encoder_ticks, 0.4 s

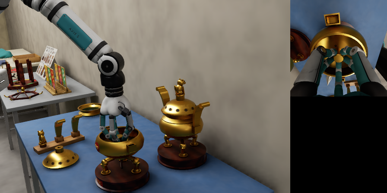R joints 17 47 90 1 43 -161, 633 -168 160, 2 0 -100, -81 59 -1, 24, tips 0 -20 146, 19 -6 146, 12 17 146, -12 16 146, -19 -6 146. Torso joints 777. Base. Camera 674 -1169 587, 5 96 -28, 100 -7 -6
2237,2579,3066,2057,2534,212,24,0,-20,146,19,-6,146,12,17,146,-12,16,146,-19,-6,146,777,0,0,2048

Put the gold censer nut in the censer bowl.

2237,2590,3065,2057,2525,212,10,0,-8,140,2,-1,137,2,4,137,-1,2,137,-2,-1,136,777,0,0,2048
